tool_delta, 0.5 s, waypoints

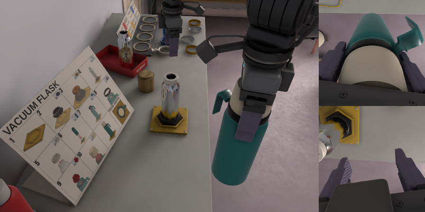R 39 485 822, 0 100 -1, -15 1 99, 73. L 155 343 339, 0 100 0, 27 0 96, 79. Base. Camera 738, 0 68 73, 100 0 0

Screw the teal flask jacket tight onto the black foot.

R500501500499500501500 L500501499500500500493 B425469336
